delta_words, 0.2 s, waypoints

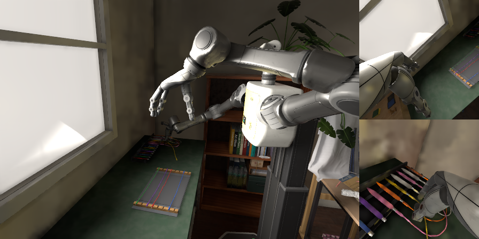R -105 660 1625, -27 96 0, -3 -1 100, 4, tips 17 36 122, 19 66 123, 7 47 79, -11 43 71. L -12 170 628, 0 100 0, 93 0 -37, 104, tips 9 10 133, 25 -112 135, 6 -113 135, -11 -113 131. Base. Camera 718, 1 29 96, 100 -2 0

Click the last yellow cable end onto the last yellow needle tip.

R right 15 up 6 near 27 ccw 15 tipleft 1 open 1t500500500i500499500m500500501r500500500 L right 0 B500500500
